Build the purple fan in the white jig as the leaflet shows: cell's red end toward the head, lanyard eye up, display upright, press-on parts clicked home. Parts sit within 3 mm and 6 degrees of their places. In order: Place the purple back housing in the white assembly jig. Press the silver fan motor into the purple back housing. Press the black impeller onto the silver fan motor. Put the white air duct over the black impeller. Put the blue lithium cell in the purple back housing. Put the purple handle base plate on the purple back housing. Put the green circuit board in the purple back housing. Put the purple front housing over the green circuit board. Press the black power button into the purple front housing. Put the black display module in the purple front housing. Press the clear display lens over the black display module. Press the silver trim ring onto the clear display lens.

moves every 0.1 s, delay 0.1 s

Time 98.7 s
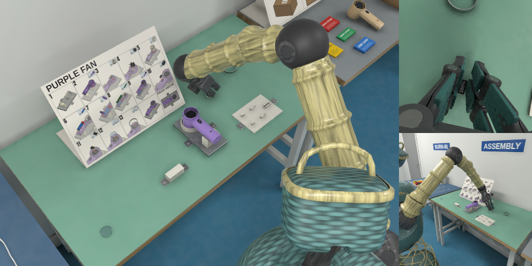C553 R512792522537583541574500433013e559665437

R499477498
R497468493e510486489
R495467487500501499500e509485486
R490469479500502499500e503484482
R485472470500502500500e498484478
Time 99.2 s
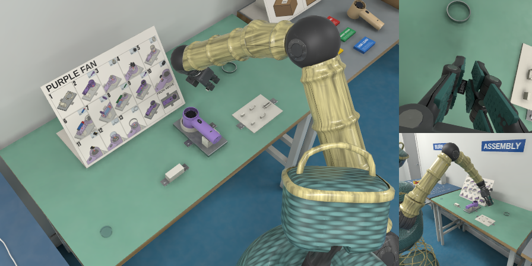C553 R511778518538583541574500432013e562660432

R482480463500503500500e493486477
R482486460499504500500e490489477
R480490459499504500500e488490477
R480492459499503499500e488492478
R483496464500503499500e489495482
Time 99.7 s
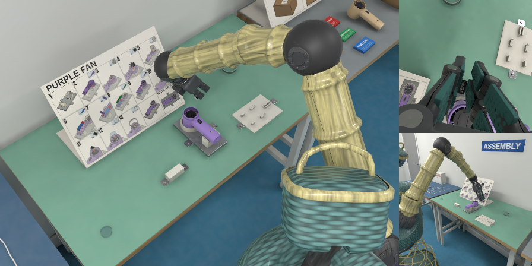C553 R501768497540583539570501428013e559652418

R486502471499503500500
R491509482
R496512492
R499509498
hold
